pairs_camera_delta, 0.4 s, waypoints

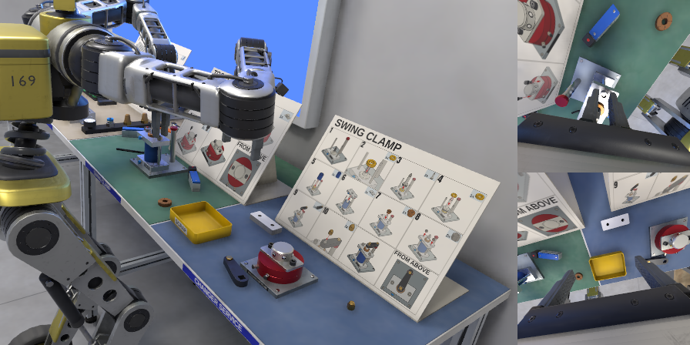R -42 -62 1065, -12 91 40, 58 39 -71, 108. L -273 -112 1292, -13 91 40, -66 23 -72, 18. Base. Camera 567, 12 -91 -40

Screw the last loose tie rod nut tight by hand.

R: position x=+0 y=+0 z=+0 | L: position x=+0 y=-2 z=-1 rotation rx=+5.9 ry=-42.9 rz=-18.7 | base forward=+0 left=+0 turn_left=+0.0
